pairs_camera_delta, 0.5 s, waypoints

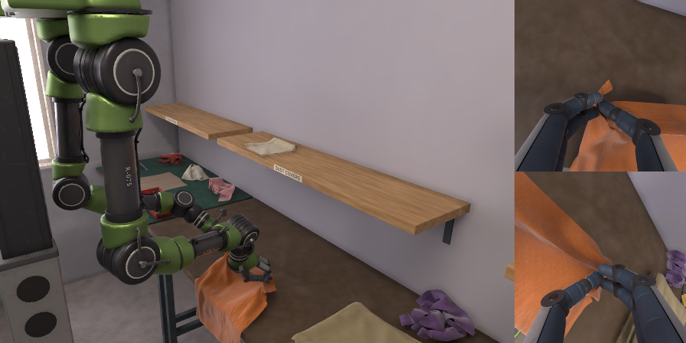R 21 331 1256, 55 59 59, 83 -50 -26, 0, tips 0 -6 143, 12 6 145, -12 6 145. L -102 270 1431, 48 67 57, 65 17 -74, 0, tips 0 7 143, 12 -7 145, -12 -7 145. Base. Camera 1607, 0 -94 -33

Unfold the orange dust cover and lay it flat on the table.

R: position x=+57 y=+21 z=+47 rotation rx=+1.4 ry=+0.7 rz=-1.9 grip=+1 thumb thumb_x=+0 thumb_y=+9 thumb_z=-4 index index_x=+0 index_y=-7 index_z=-4 middle middle_x=+0 middle_y=-7 middle_z=-3 | L: position x=+56 y=+20 z=+47 rotation rx=+2.5 ry=+1.2 rz=-3.4 thumb thumb_x=+0 thumb_y=-9 thumb_z=-4 index index_x=+0 index_y=+8 index_z=-4 middle middle_x=+0 middle_y=+9 middle_z=-4 | base forward=+0 left=+0 turn_left=+0.0
